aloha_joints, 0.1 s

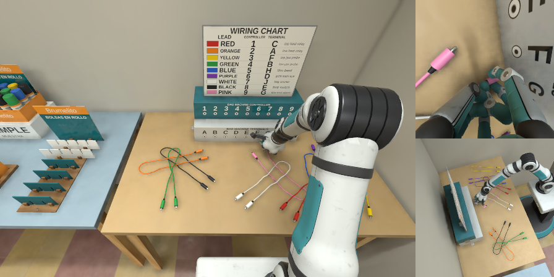R joints 12 30 109 18 18 40, 658 -107 849, 41 0 -91, 33 -93 15, 19, tips 0 24 108, 23 -8 149, 11 16 148, 4 -8 127, 22 9 82. Torso joints 609. Base. Head 0 45. Camera 23 187 1557, 71 0 -71, 0 -100 0
[0.217, 0.531, 1.900, 0.313, 0.308, 0.706, 0.12, 0.000, 0.024, 0.108, 0.023, -0.008, 0.149, 0.011, 0.016, 0.148, 0.004, -0.008, 0.127, 0.022, 0.009, 0.082, 0.609, 0.000, 0.000, 0.000, 0.001, 0.785]

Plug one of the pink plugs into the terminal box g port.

[0.217, 0.536, 1.898, 0.304, 0.310, 0.714, 0.14, 0.000, 0.028, 0.099, 0.015, -0.004, 0.149, 0.006, 0.008, 0.145, 0.011, -0.014, 0.116, 0.020, 0.007, 0.093, 0.608, 0.000, 0.000, 0.000, 0.001, 0.785]
